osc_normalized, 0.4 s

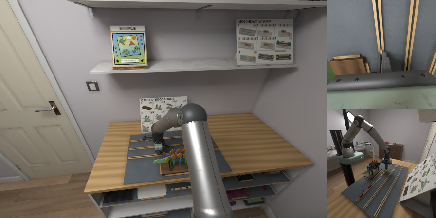R 590 107 866, 0 0 -100, 100 0 0, 3. Base. Camera 21 139 1603, 83 -10 -55, -12 -99 0

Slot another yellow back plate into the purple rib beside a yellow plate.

[-0.013, -0.003, 0.218, 0.000, 0.000, 0.000, 1.00, 0.000, 0.000, 0.000]
